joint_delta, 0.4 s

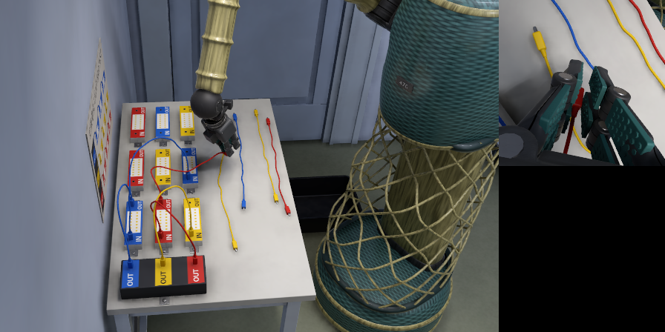R joints 128 18 12 108 -33 -52 15, 613 -260 83, -41 -8 -91, -19 98 0, 11. Torso joints 714. Camera 1385 810 1219, -46 -58 -68, -81 59 4

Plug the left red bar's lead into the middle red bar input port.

R587487408638351844552489
